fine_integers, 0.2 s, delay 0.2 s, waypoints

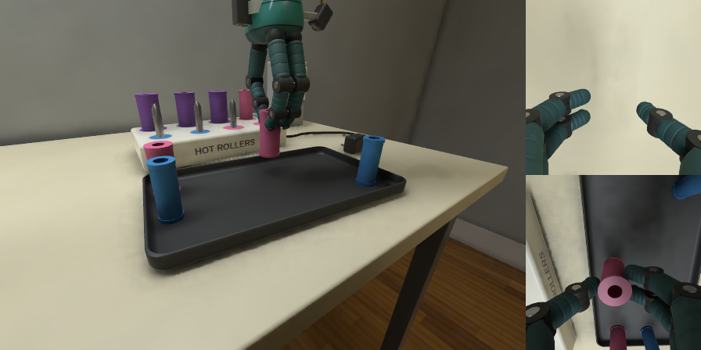R 430 -231 887, 0 -1 -100, -100 9 0, 23, tips 0 -21 145, 12 19 147, -12 20 146. L 454 269 950, 0 -2 -100, 100 0 0, 46, tips 0 32 146, 12 -31 147, -12 -31 147. Base. Head -33 24. Camera 172 -50 938, 77 -50 -41, -55 -84 0
43031,-23116,88749,21110,-23139,88,2313,0,-2097,14508,1151,1868,14687,-1152,1984,14633,45441,26853,94991,22165,22066,-212,4579,0,3208,14571,1152,-3057,14675,-1151,-3103,14670,0,0,0,-5767,4179

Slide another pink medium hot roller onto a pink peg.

43116,-23173,92449,21139,-23099,63,872,0,-1337,14268,1152,1287,14501,-1151,1530,14514,45407,26869,94944,22164,22065,-213,4586,0,3205,14577,1151,-3093,14681,-1151,-3139,14676,62,41,-1,-5765,4179
